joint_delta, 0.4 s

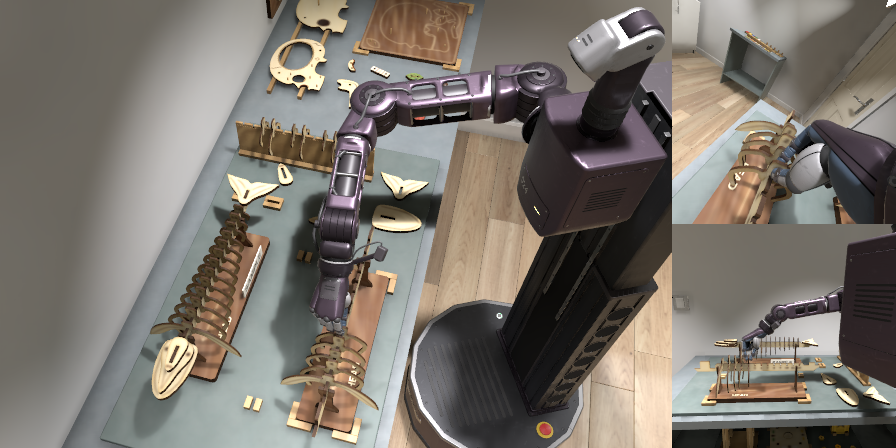R joints 82 18 -97 86 85 -38 12, 509 112 168, -11 16 -98, 52 85 8, 0, tips 13 33 104, 15 47 106, 6 38 53, -9 36 47, -18 35 43. Torso joints 739. Base. Camera 637 659 1289, -12 -57 -81, -98 21 0

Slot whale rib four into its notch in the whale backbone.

R501502500503500499501502t500497500i500502499m500500500r500500500l500500500 B500500500
